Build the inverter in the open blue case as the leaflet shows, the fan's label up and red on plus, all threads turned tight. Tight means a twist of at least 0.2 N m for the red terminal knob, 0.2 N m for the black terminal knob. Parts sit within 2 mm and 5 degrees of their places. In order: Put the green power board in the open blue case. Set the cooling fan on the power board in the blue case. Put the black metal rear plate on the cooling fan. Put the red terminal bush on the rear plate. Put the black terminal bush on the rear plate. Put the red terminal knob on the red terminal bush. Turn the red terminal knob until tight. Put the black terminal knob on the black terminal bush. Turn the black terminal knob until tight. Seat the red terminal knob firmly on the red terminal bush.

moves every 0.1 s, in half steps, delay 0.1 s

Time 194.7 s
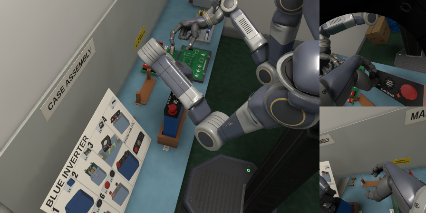C551 R523671468459564435415500553050t515514624i524579625m506580625r490540566l479539560e608672431 L521685421499600500409499459017t516469624i524439625m506435625r490457556l478459551e536662359

L499498501500566500500e409446494
L500498500499578499500e405428507
L500498500499592499500e408408522
L500498500499598499500e420394539
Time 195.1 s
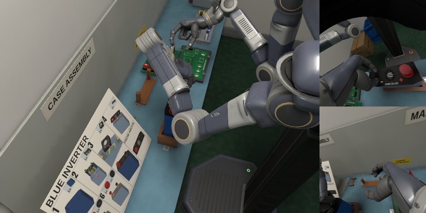C551 R523671468459564435415500553050t515514624i524579625m506580625r490540566l479539560e608672431 L521685421499600500401499512017t516469624i524439625m506435625r490457556l478459551e517647361

L501498501500600500500t498489497m500504499e441392549
L503498500500586500500t499495498i500502499m500502499e466414550
L501498499499566499500t500501500i500499500m500499500e485438541
L500498500499544499500t500502500i500498500m500498500
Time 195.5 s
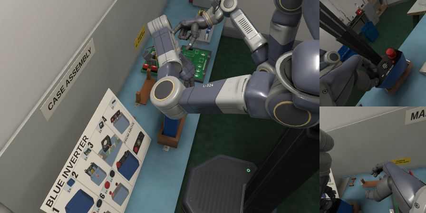C551 R523671468459564435415500553050t515514624i524579625m506580625r490540566l479539560e608672431 L522685421500600500430500572018t516470624i524439625m506435625r490457556l478459551e509629370

L499498499500524500500t499503500i500497500m500497500e497478516
L499498499500510500500t499504500i500497500m500496500
Lt499505500i499493500m500496500r500502502l500501502
Li499493499m500498500r500502506l500502505
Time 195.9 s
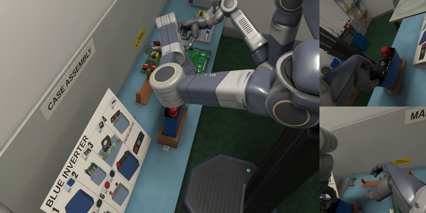C551 R523671468459564435415500553050t515514624i524579625m506580625r490540566l479539560e608672431 L521685422501600500444500583026t516474624i525434626m506431625r490457556l478459551e508627372

L500498497500500503500r500500505
Li500499500r500500503
Lr500500502l501500502
Lr500500502
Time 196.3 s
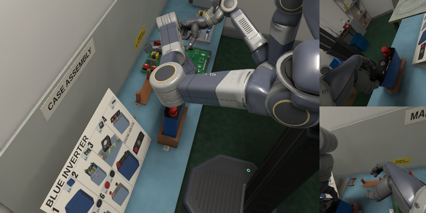C551 R523671468459564435415500553050t515514624i524579625m506580625r490540566l479539560e608672431 L521685422500600500444500583033t516477624i524428625m506429625r490459562l478461556e508627372

L501498499500484500500i500501500r500500502l501500502e494492495
L501498499500462500500r500500502e483484483
L501498496500434500500r500500502l500500502e475488462
L500500494500410500500r500500502l500500502
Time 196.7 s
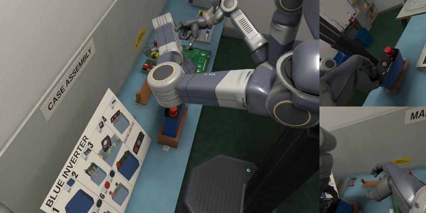C551 R523671468459564435415500553050t515514624i524579625m506580625r490540566l479539560e608672431 L521685422499600499423500564032t516477624i524429625m506429625r490459564l479461558e505625368

L500500494501398499500e482530415
L501498496503396500500r500501501
L501498496501394501500
L501498496500394500500
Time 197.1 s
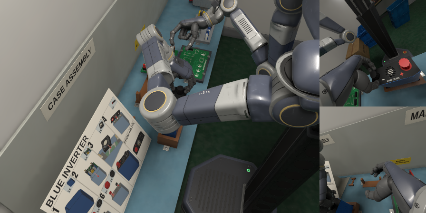C551 R523671468459564435415500553050t515514624i524579625m506580625r490540566l479539560e608672431 L521685421499600500400499491032t516477624i524429625m506429625r490460566l479461559e503633348

L503498497500394500500
L503498497500394500500
L503500497500394500500
L503500497500396500500
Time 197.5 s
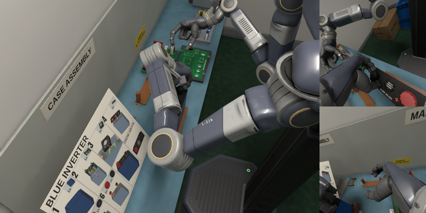C551 R523671468459564435415500553050t515514624i524579625m506580625r490540566l479539560e608672431 L521685421499600499437499422032t516477624i524429625m506429625r490460566l479461559e510644328

L504500498500396500500
L506498500501394501500
L506498500501394501500
L503498500500394500500
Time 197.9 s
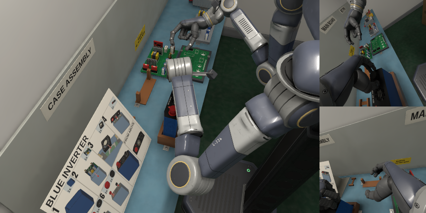C551 R523671468459564435415500553050t515514624i524579625m506580625r490540566l479539560e608672431 L522684421500600500511500401032t516477624i524429625m506429625r490460566l479461559e524655320

L501500501499394501500
L501500501499394501500e550544564
L501502499499394501500
L503502497499394501500e509510589
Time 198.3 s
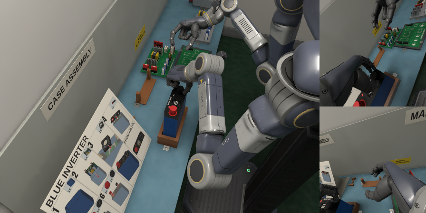C551 R523671468459564435415500553050t515514624i524579625m506580625r490540566l479539560e608672431 L521684421500600501578500438032t516477624i524429625m506429625r490460566l479461559e536665333

L504502498497406500500
L501500499497422500500
L501502499497432500500
L503496503501444501500e532504560
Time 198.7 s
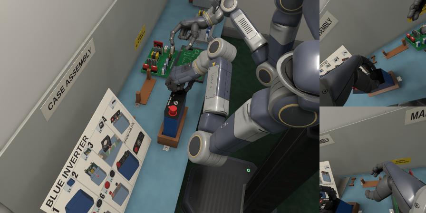C551 R523671468459564435415500553050t515514624i524579625m506580625r490540566l479539560e608672431 L521684421500600500600500495032t516477624i524429625m506429625r490460566l479461559e535664349

L506496502500462500500e576522544
L505502497497474500500e585524530
L501504493499478501500e572516524
L498500496500480500500e559510523
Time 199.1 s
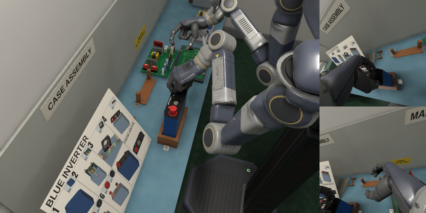C551 R523671468459564435415500553050t515514624i524579625m506580625r490540566l479539560e608672431 L522684422500600500598500519032t516477624i524429625m506429625r490460566l479461559e551668357

L499500499500480500500e554504527
L500500497500480500500e550500525
L501500499501478501500e544498526
L501498499501478501500e540496527
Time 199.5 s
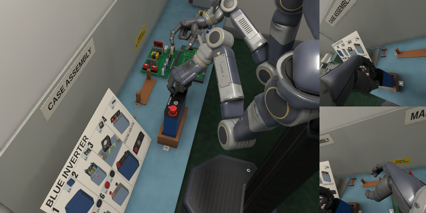C551 R523671468459564435415500553050t515514624i524579625m506580625r490540566l479539560e608672431 L522684422500600500594500534032t516477624i524429625m506429625r490460566l479461559e562668362

L501498499499480501500e537492528
L500498497500474500500t499496500i500507500m500505500e544486534
L500500497500460500500i500510500e555478549
L503500497500464500500i500505500m500505500e552476547
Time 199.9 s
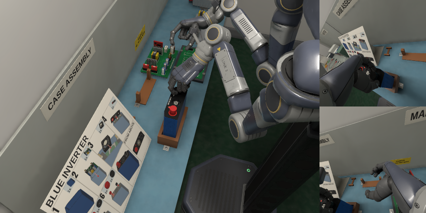C551 R523671468459564435415500553050t515514624i524579625m506580625r490540566l479539560e608672431 L521684421500600500584500554025t515474624i524435625m506433625r490460566l479461559e572665370

L504500498500486500500t500497500i500504500m500505500
L503500497500506500500t500497500i499500500m501500500e514498499
L501500496500514500500t500497501i500501500e512502492
L503500497500522500500t500496500
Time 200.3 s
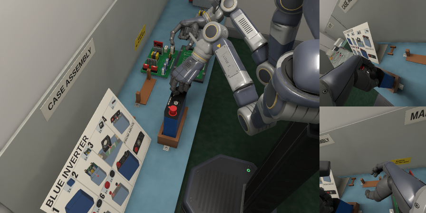C551 R523671468459564435415500553050t515514624i524579625m506580625r490540566l479539560e608672431 L522684421500600500583500555021t515471624i524436626m507434626r490460566l479461559e577664372

L501500499500536500500t500497499i500504499m500504499
L501500499500556500500t501492497i499507498m499507498r500500497l500500498
L501500496500580500500t501488496i498509497m499509497l501500497
L501500496500596500500r500500497
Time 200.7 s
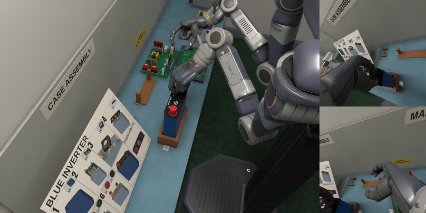C551 R523671468459564435415500553050t515514624i524579625m506580625r490540566l479539560e608672431 L522684421500600499599500517018t516470624i524437625m506436625r490460564l479461558e575669361

L501498496501600499500t501487496r500500497l501499497
L503498497501600499500t500487496m500506498r500500497
L501500496500600500500r500500497l500500498
L500500497500600500500r500500497l500500498
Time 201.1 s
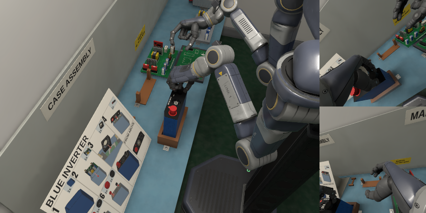C551 R523671468459564435415500553050t515514624i524579625m506580625r490540566l479539560e608672431 L522684421500600499583499445018t516470624i523437625m506436625r490460560l479460555e571672345

L500500497500602500500
L500500497501602499500r500499498l500499498
L498500496501600499500
L497500497501600499500
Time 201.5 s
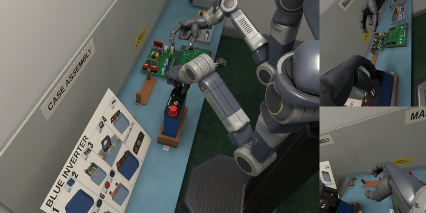C551 R523671468459564435415500553050t515514624i524579625m506580625r490540566l479539560e608672431 L522684421500600499522499403018t516470624i523437625m506436625r490459558l479459552e570672347

L499500499500602500500t499487496r499499499l500499499e468484584
L499500499500602500500
L500498500499602499500
L499498499499590499500r500499499
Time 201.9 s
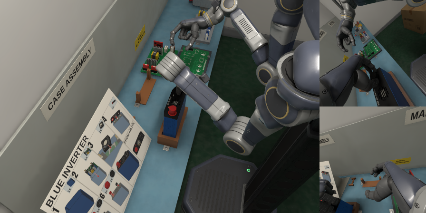C551 R523671468459564435415500553050t515514624i524579625m506580625r490540566l479539560e608672431 L521685421499600500458500409018t516470624i523438625m506437625r490458557l478458552e564669360

L500498500500564500500e449482527
L500498500500544500500e444492490
L501498499499536499500e433494473
L501498499499534499500e433490470
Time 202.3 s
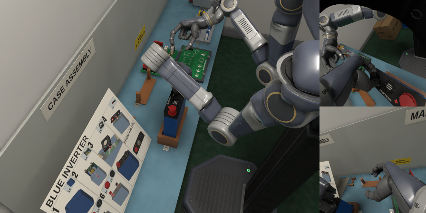C551 R523671468459564435415500553050t515514624i524579625m506580625r490540566l479539560e608672431 L521684421499600500420500440018t516471624i523438625m506437625r490458556l478458551e549666364

L500498500499534499500e438486477
L500498500500536500500t499493498i500503499m500502499e437480481
L500498500500544500500t499500500i500501500m500501500e431474484
L500500500500540500500t500501500i500498500m500498500e440472489
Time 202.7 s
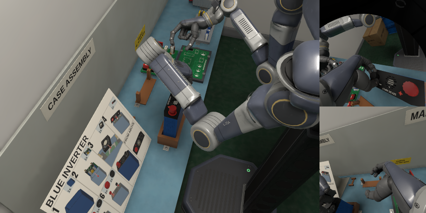C551 R523671468459564435415500553050t515514624i524579625m506580625r490540566l479539560e608672431 L521684421500600500406500466020t516472624i524437625m506437625r490458556l478458551e535662359

L500500500500526500500t500502500i500497500m500497500e459478495
L501498499500514500500t499503500i500496500m500496500
Lt499505500i500495500m500495500r500501502l500501501
Li500495500m500496500r500501504l500502504
